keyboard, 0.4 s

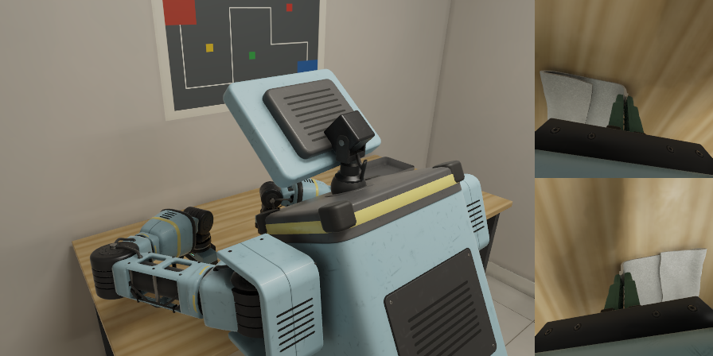R 1 730 1113, -1 100 1, 66 1 -75, 5. L -205 731 948, 0 100 0, -66 0 75, 4. Base. Camera 779, -1 39 92, 100 2 0

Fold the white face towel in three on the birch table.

R> d12 r15 s13 i3 j2 x1 L> d14 r15 s13 i3 j3 x4
